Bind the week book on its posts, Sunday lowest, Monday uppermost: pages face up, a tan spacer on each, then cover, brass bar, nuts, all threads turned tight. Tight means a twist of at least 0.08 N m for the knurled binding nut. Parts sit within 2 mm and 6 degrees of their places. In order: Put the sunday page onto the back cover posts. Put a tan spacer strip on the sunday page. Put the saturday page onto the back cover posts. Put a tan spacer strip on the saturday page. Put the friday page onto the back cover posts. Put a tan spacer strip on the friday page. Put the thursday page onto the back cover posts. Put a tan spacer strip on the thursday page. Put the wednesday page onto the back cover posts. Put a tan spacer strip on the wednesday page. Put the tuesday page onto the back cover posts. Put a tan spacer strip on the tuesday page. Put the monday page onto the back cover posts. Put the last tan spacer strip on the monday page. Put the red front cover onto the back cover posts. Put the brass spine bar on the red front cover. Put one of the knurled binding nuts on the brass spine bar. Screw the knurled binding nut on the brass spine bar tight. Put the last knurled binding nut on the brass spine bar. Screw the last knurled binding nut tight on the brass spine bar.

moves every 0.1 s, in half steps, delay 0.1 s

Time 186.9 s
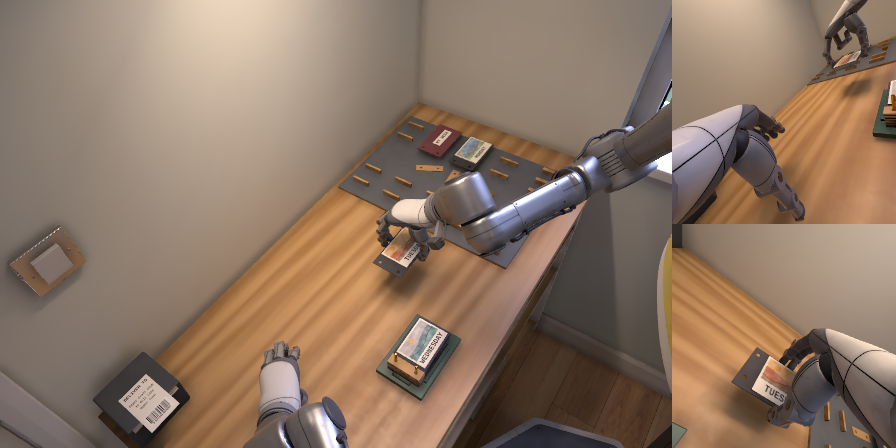C549 R521713417498600501421497561066t512509634i526592636m507592635r489545563e622677436 L466722354506594533524531408104t509510633i525388635m506387635r489387631e516661244

R521494392e485534440
R523494393e483530436
R521494394e483528436
R520496402e482524437
R515500414e483520444
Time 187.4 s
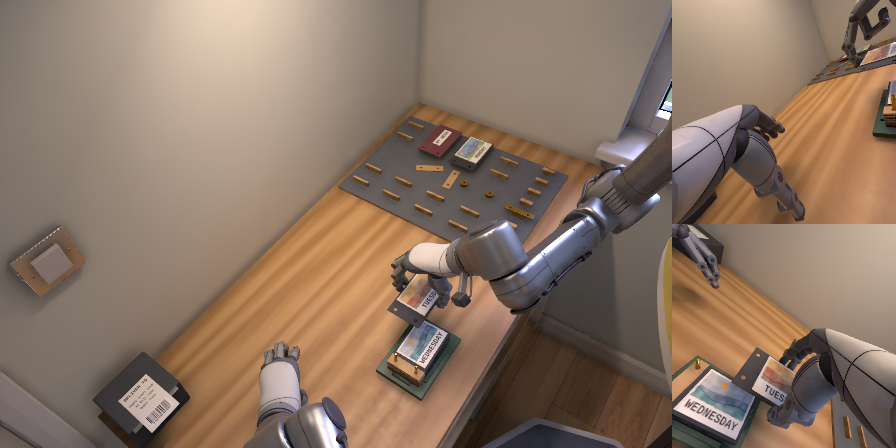C549 R526712386498600502421497561066t512509634i526592636m507592635r489545563e619685419 L466722354506594533524531408104t509510633i525388635m506387635r489387631e516661244

R507510435
R500520456
R498520474
R499516487500498500500
R497512494
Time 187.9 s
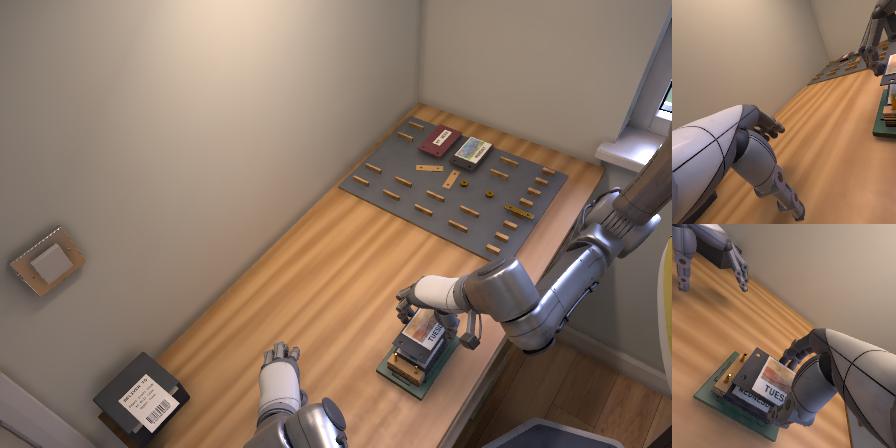C549 R526717377498600502420498561066t512509634i526592636m507592635r489545563e617688411 L466722354506594533524531408104t509510633i525388635m506387635r489387631e516661245

R499508499
R500502500
hold
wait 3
R503500503
R504500504
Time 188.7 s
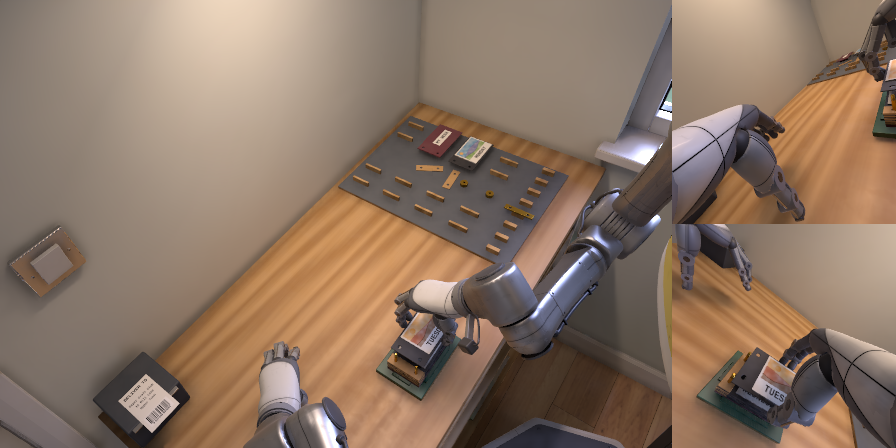C549 R526717377498600502420498560066t512509634i526592636m507592635r489545563e617688411 L466722354506594533524531408104t509510633i525388635m506387635r489387631e516661244

hold
hold
hold
R499498496
R496498490
R495498489500498500500
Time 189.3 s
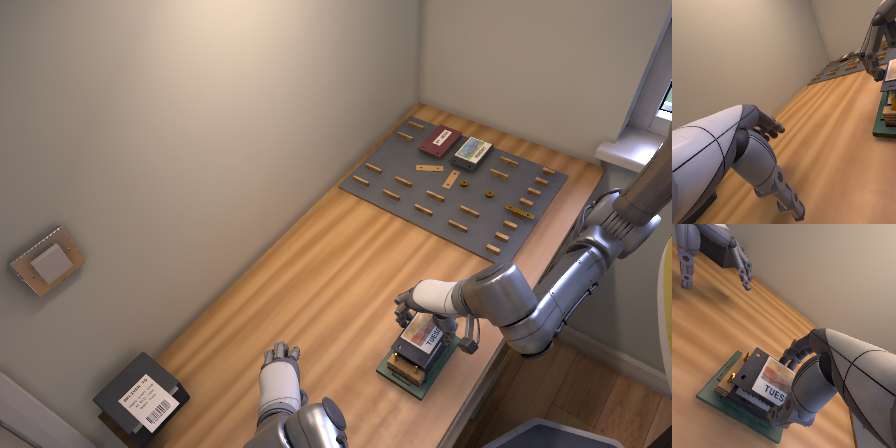C549 R525717377498600502420498560066t512509634i526592636m507592635r489545563e616688410 L466722354506594533524531408104t509510633i525388635m506387635r489387631e516661244

R495500489
R495502491
R497502494
R500504497
R501504499
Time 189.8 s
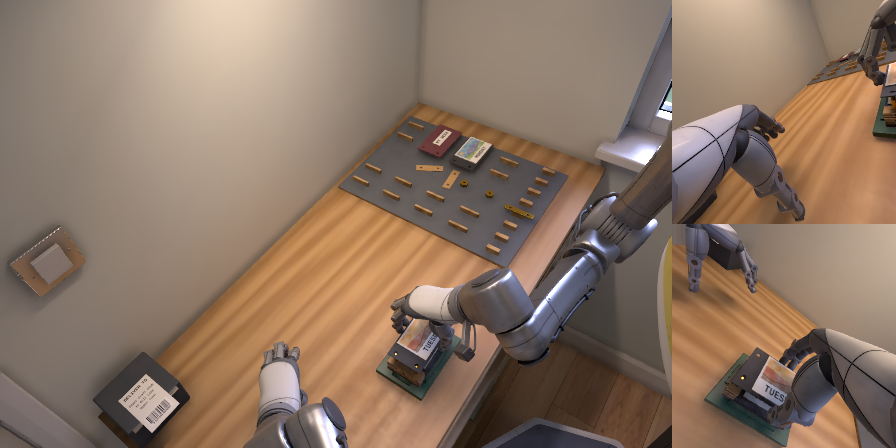C549 R524718374498600502420498560066t512509634i526592636m507592635r489545563e615688408 L466722354506594533524531408104t509510633i525388635m506387635r489387631e516661244

hold
R501500499
R501500501
R501500504
R506500503
R506500500t500506500m500496500r500501500
